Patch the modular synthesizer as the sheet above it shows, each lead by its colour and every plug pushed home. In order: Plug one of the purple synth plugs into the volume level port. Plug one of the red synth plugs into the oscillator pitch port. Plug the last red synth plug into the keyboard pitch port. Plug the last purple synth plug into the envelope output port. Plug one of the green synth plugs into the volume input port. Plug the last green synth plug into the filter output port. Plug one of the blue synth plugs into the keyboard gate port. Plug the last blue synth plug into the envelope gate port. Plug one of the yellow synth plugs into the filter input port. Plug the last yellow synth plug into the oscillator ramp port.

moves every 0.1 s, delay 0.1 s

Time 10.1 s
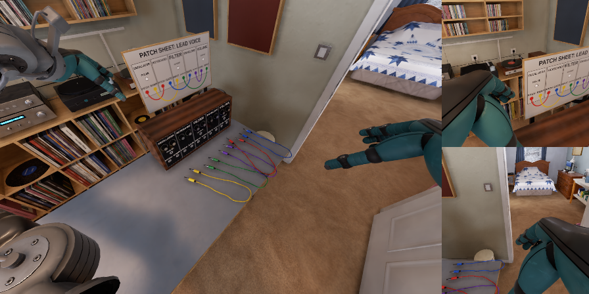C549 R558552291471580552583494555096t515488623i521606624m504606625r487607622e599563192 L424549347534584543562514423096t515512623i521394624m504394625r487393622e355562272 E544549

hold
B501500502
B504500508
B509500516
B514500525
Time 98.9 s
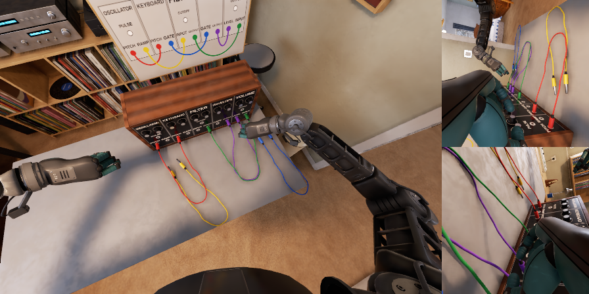C568 R531644327479579557407501464014t517526606i518567608m506543574r490540566e620611247 L411610283504574567400500505014t517473607i517433608m506457575r490460566e363565169 E495568

R552502503501501500500
R550504503
R542509502
R532512501
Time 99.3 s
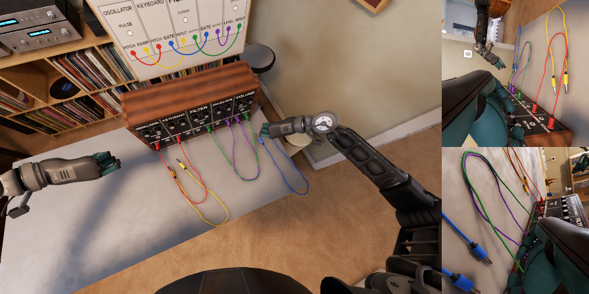C568 R553646328479579558406501465014t517526606i518567608m506543574r490540566e630603238 L411610283504574567400500505014t517473607i517433608m506457575r490460566e363565169 E495568

R518510500500500500500
hold
hold
hold
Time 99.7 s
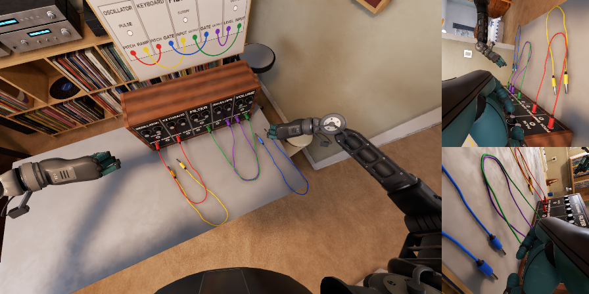C568 R559649328479579558407501464014t517526606i518567608m506543574r490540566e633601234 L411610283503574567400500505014t517473607i517433608m506457575r490460566e363565169 E495568

hold
R499513502500495500500
R498525504500491500500
R496530505500489500500
R497528505500490500500
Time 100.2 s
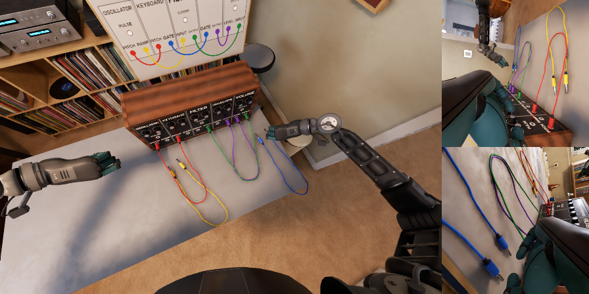C568 R559654329475579557409501458014t517526606i518567608m506543574r490540566e630605236 L411610283503574567400500505014t517473607i517433608m506457575r490460566e363565169 E495568

R499522503500494500500
R500515501t500505500i500495500
R500509500
R500505500i500495500
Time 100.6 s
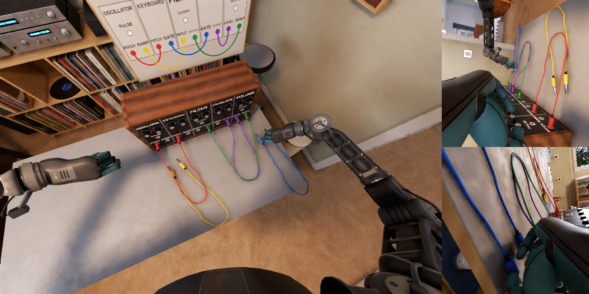C568 R558663330470579554413501450012t517527606i517566608m506543574r490540566e625610239 L411610283503574567400500505014t517473607i517433608m506457575r490460566e363565169 E495568

Ri501495500
Rt500502500i500495500
Rt500502500i500495500
Rt501503500i501495500
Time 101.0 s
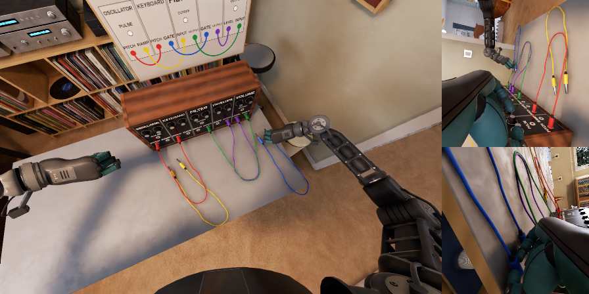C568 R558664330470579554413501450005t517532606i518559608m506543574r490540566e625611239 L411610283503574567400500505014t517473607i517433608m506457575r490460566e363565169 E495568

Rt501501499i501498499
Rt501506496i501494496m500500498r500500497
Rt501510494i502490493m500500497
R500500500t501508496i502492495m500500497r500500497
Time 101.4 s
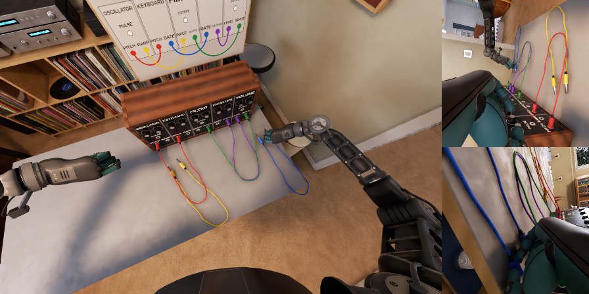C568 R558664330470579554413501450003t518533606i519558608m506543573r490540565e625611239 L411610283503574567400500505014t517473607i517433608m506457575r490460566e363565169 E495568

Rt500507497i501492496m500500497r500500497
Rt500505497i501494496m500500497r500500497
R500499499t500503498i500496498m500500497r500500497
R499490499m500500497r500500497
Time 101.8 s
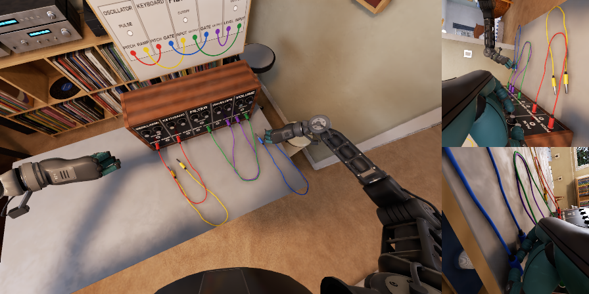C568 R558664330470579554413501450002t518533606i518558608m506543569r490540561e625611239 L411610283503574567400500505014t517473607i517433608m506457575r490460566e363565169 E495568

R497479499m500500497
R494469499500501500500m500500497r500501498
R488463497500502500500
R476466494500503500500m500501498r500501498
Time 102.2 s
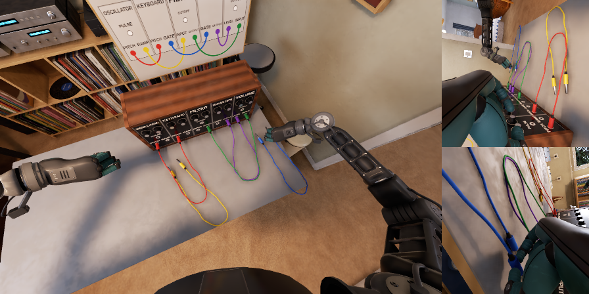C568 R557657330470579554413501451002t518534606i518558608m506543565r490541558e627608239 L411610283504574567400500505014t517473607i517433608m506457575r490460566e363565169 E495568

R464475491499503500500
R453486489499502500500
R448495489499502500500m500501499r499502499
R446499489
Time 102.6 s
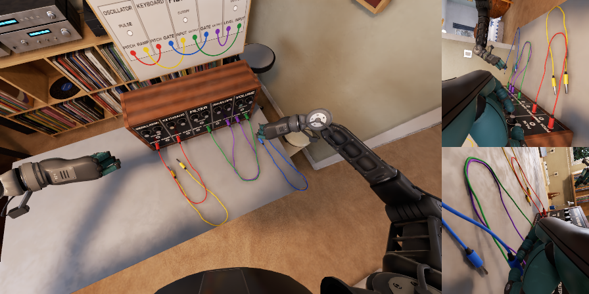C568 R543646326473579555411501454003t518534606i518558608m506544563r490542556e627606242 L411610283503574567400500505014t517473607i517433608m506457575r490460566e363565169 E495568

R445500489499501500500
R446500488499502500500
R446500488499502500500
R446500488499502500500
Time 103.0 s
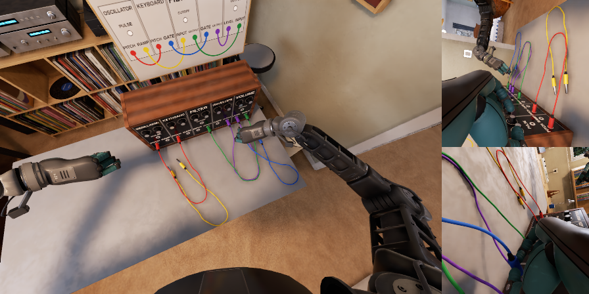C568 R520646322474580554410500457003t518534606i518558608m506545563r489543555e617613249 L411610283503574567400500505014t517473607i517433608m506457575r490460566e363565169 E495568

R446500489
R447500489499502500500
R447500488499502499500
R446500488499502499500t499503498i501494497
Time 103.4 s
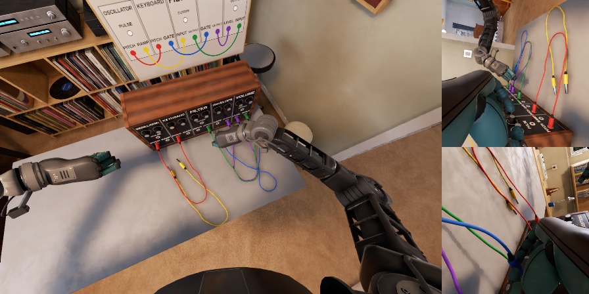C568 R497646317476581553409500459003t518534606i518558608m506545563r489544555e603620257 L411610283503574567400500505014t517473607i517433608m506457575r490460566e363565169 E495568

R447501489t499505497i501493496
R453504493500501500500t500506497i502492496
R460509498500501500500t500507496i502491495
R469514505t500506497
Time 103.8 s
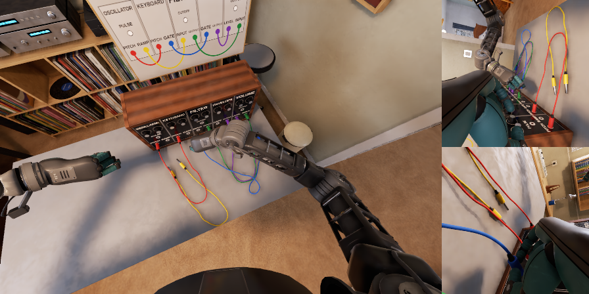C568 R475647313478582553408500461003t517534606i518558608m506545563r489544555e585625263 L411610283503574567400500505014t517473607i517433608m506457575r490460566e363565169 E495568

R478516510t500507496
R489511508t501508496i502490494
Rt501507497i501491495
Rt501505497i501492495
